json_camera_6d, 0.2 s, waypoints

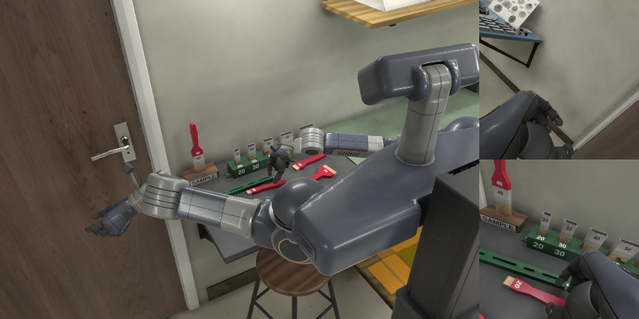R 114 57 1421, -25 83 49, -33 -55 77, 16, tips 15 25 124, 15 69 126, 6 44 74, -10 40 66, -21 39 59. L -427 184 1205, -83 26 49, 24 -63 74, 18, tips 15 -24 125, 16 -70 126, 6 -44 74, -10 -40 66, -21 -39 59. Base. Camera 959, -7 -80 -60
{"right": {"position": [0.114, 0.057, 1.421], "rotation": [-0.909, -0.031, -0.415, -0.331, -0.552, 0.766], "gripper": 0.016, "thumb": [0.015, 0.025, 0.124], "index": [0.015, 0.069, 0.126], "middle": [0.006, 0.044, 0.074], "ring": [-0.010, 0.040, 0.066], "little": [-0.021, 0.039, 0.059]}, "left": {"position": [-0.427, 0.184, 1.205], "rotation": [-0.502, -0.730, -0.463, 0.239, -0.632, 0.737], "gripper": 0.018, "thumb": [0.015, -0.024, 0.125], "index": [0.016, -0.070, 0.126], "middle": [0.006, -0.044, 0.074], "ring": [-0.010, -0.040, 0.066], "little": [-0.021, -0.039, 0.059]}, "base": [0.000, 0.000, 0.000]}

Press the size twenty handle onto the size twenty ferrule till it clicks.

{"right": {"position": [0.114, 0.064, 1.425], "rotation": [-0.910, -0.028, -0.414, -0.332, -0.549, 0.767], "gripper": 0.014, "thumb": [0.015, 0.025, 0.124], "index": [0.016, 0.068, 0.126], "middle": [0.006, 0.043, 0.074], "ring": [-0.010, 0.040, 0.066], "little": [-0.021, 0.039, 0.058]}, "left": {"position": [-0.427, 0.185, 1.204], "rotation": [-0.502, -0.731, -0.462, 0.244, -0.632, 0.735], "gripper": 0.017, "thumb": [0.016, -0.024, 0.125], "index": [0.015, -0.069, 0.126], "middle": [0.006, -0.044, 0.074], "ring": [-0.010, -0.040, 0.065], "little": [-0.021, -0.039, 0.059]}, "base": [0.000, 0.000, 0.000]}
